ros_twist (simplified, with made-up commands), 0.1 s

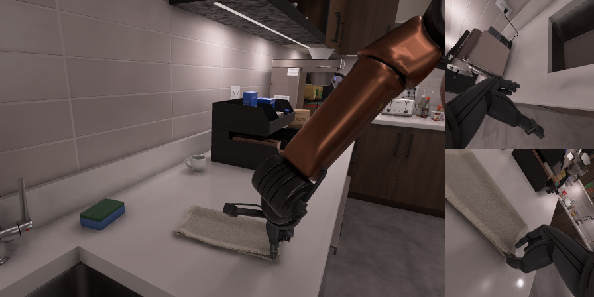R 172 -471 26, -1 0 -100, -60 -80 0, 12, tips 13 22 104, 13 57 105, 6 36 63, -8 34 56. L 537 51 121, 0 0 -100, -100 0 0, 81, tips 13 10 103, 18 -89 104, 3 -89 105, -11 -90 102. Camera 417 -61 372, -28 -92 -28, -96 28 3

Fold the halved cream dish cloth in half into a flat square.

right_twist: {linear: {x: 0.019, y: 0.007, z: 0.097}, angular: {x: 0.00, y: 0.00, z: 0.00}}
right_gripper: {position: 0.010}
right_thumb: {thumb_x: 0.000, thumb_y: 0.000, thumb_z: 0.000}
right_index: {index_x: 0.000, index_y: 0.000, index_z: 0.000}
right_middle: {middle_x: 0.000, middle_y: 0.000, middle_z: 0.000}
right_ring: {ring_x: 0.000, ring_y: 0.000, ring_z: 0.000}
left_twist: {linear: {x: 0.000, y: 0.000, z: 0.000}, angular: {x: 0.00, y: 0.00, z: 0.00}}
left_gripper: {position: 0.081}
left_thumb: {thumb_x: 0.000, thumb_y: 0.000, thumb_z: 0.000}
left_index: {index_x: 0.000, index_y: 0.000, index_z: 0.000}
left_middle: {middle_x: 0.000, middle_y: 0.000, middle_z: 0.000}
left_ring: {ring_x: 0.000, ring_y: 0.000, ring_z: 0.000}
